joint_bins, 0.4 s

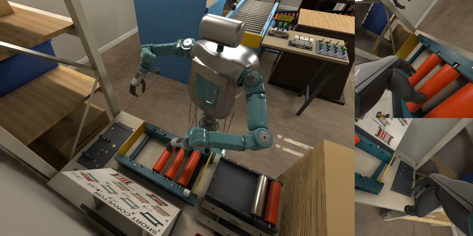R joints 72 57 -53 127 55 -93 58, 479 -243 235, -1 0 -100, 100 -1 -1, 34, tips 15 23 124, 21 71 125, 4 72 125. L joints 66 46 -55 96 81 -68 -31, 536 197 145, 10 7 -99, -38 93 3, 64, tips 15 -7 124, 21 -86 125, 4 -86 125. Torso joints 306. Base. Camera 831 527 941, -43 -49 -76, -76 65 1

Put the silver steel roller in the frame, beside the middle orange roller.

128 128 128 128 128 128 128 90 128 128 128 128 128 128 128 128 128 118 180 141 150 160 119 103 169 128 128 128 128 128 128 128 128 128 128 128 128 128
